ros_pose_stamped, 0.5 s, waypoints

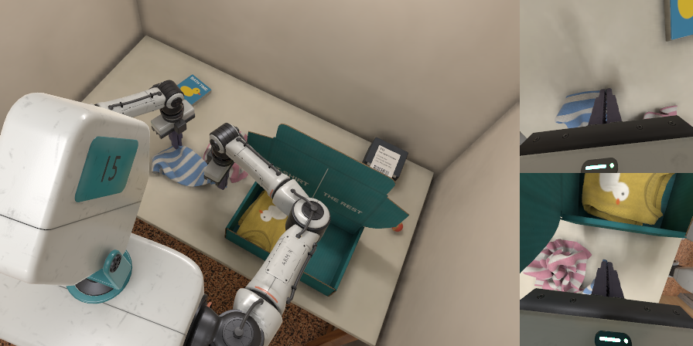R 500 -53 58, 0 0 -100, -98 18 0, 2. L 603 147 14, 1 0 -100, 88 -47 0, 3. Base. Camera -27 -229 1179, 47 6 -88, 32 -94 11
right_pose: {position: {x: 0.4999, y: -0.0531, z: 0.0577}, orientation: {x: 0.642, y: -0.767, z: 0.001, w: 0.001}}
right_gripper: {position: 0.0023}
left_pose: {position: {x: 0.6026, y: 0.1473, z: 0.0140}, orientation: {x: 0.858, y: 0.514, z: 0.003, w: 0.000}}
left_gripper: {position: 0.0034}
base: {forward: 0.0000, left: 0.0000, turn_left: 0.000}

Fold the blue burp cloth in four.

right_pose: {position: {x: 0.5005, y: -0.0534, z: 0.0575}, orientation: {x: 0.642, y: -0.766, z: 0.001, w: 0.001}}
right_gripper: {position: 0.0020}
left_pose: {position: {x: 0.5975, y: 0.1498, z: 0.0120}, orientation: {x: 0.856, y: 0.517, z: -0.001, w: -0.001}}
left_gripper: {position: 0.0046}
base: {forward: 0.0000, left: 0.0001, turn_left: 0.000}
